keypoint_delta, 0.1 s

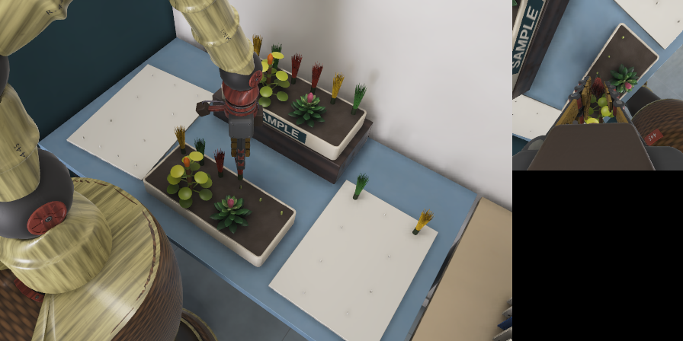R -9 857 644, 0 100 0, 4 0 -100, 27. Base. Camera 1053, 3 82 58, 100 -3 0

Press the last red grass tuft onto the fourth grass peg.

R500517501501499474499499527
